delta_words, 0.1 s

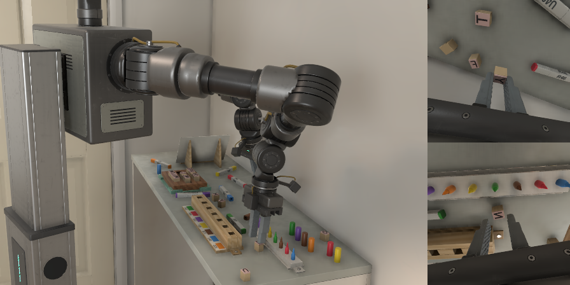R 127 554 1166, -9 99 -6, 50 -1 -87, 29. L 168 534 1579, 24 96 15, -55 0 84, 19. Base. Camera 597, 1 26 97, 100 -3 0

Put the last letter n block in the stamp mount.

R right 0 L left 22 up 21 away 4 cw 11 close 11 B500500500
